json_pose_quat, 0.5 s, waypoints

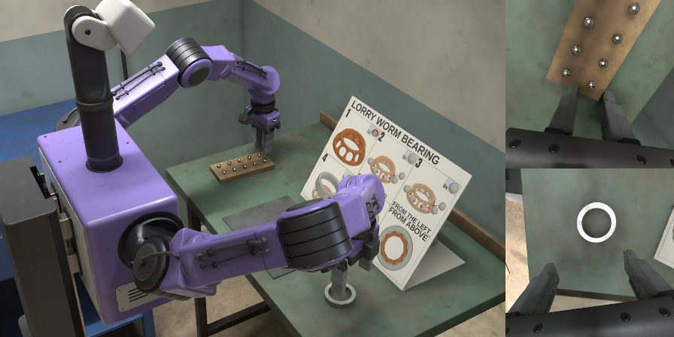R 463 -252 963, 0 1 -100, 95 32 1, 87. L 602 363 903, -1 0 -100, -23 97 0, 32. Base. Camera -204 -1033 1911, 40 73 -56, 87 -49 -1
{"right": {"position": [0.463, -0.252, 0.963], "rotation": [0.001, -0.584, -0.812, -0.004], "gripper": 0.087}, "left": {"position": [0.602, 0.363, 0.903], "rotation": [0.003, 0.117, -0.993, 0.000], "gripper": 0.032}, "base": [0.000, 0.000, 0.000]}

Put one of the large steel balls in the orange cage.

{"right": {"rotation": [0.001, -0.583, -0.813, -0.004]}, "left": {"position": [0.603, 0.363, 0.892], "rotation": [0.002, 0.117, -0.993, 0.000], "gripper": 0.022}}
